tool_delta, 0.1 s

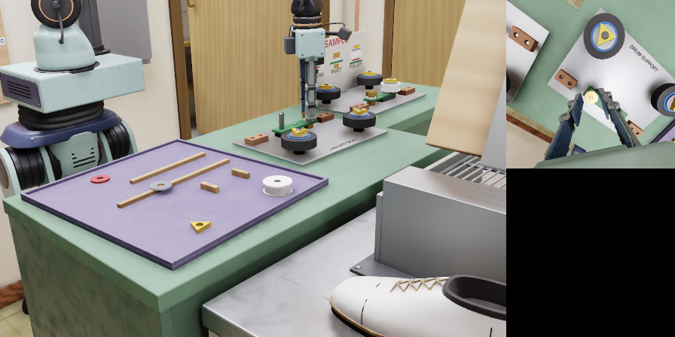R 113 363 1312, 1 100 0, 12 0 -99, 37. Base. Camera 417, -1 36 93, 100 4 0

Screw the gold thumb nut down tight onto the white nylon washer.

R500500500500499456500 B500500500
